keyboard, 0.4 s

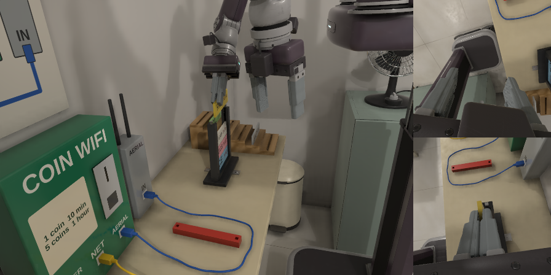R 12 237 772, -19 79 -59, -95 0 31, 5. L 126 189 541, 14 99 8, -69 4 73, 68. Camera 483, -3 41 91, 100 7 0

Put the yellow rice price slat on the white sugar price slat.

R> a1 f1 s2 x5
